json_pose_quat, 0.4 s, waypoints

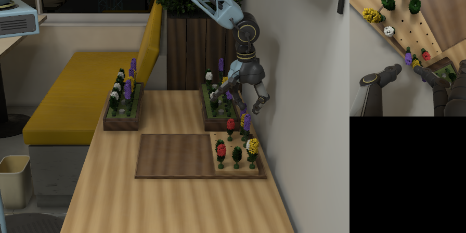R 739 -536 178, 18 6 -98, -32 95 0, 30, tips 0 -28 176, 30 125 157, 0 25 178, -30 125 157. Base. Camera -223 -1707 780, 46 80 -39, 87 -50 0
{"arm": {"position": [0.739, -0.536, 0.178], "rotation": [0.094, -0.164, 0.982, 0.017], "gripper": 0.030, "thumb": [0.000, -0.028, 0.176], "index": [0.030, 0.125, 0.157], "middle": [0.000, 0.025, 0.178], "ring": [-0.030, 0.125, 0.157]}, "base": [0.000, 0.000, 0.000]}

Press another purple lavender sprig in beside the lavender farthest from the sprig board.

{"arm": {"position": [0.738, -0.534, 0.144], "thumb": [0.000, -0.027, 0.176], "index": [0.030, 0.124, 0.157], "ring": [-0.030, 0.124, 0.157]}}
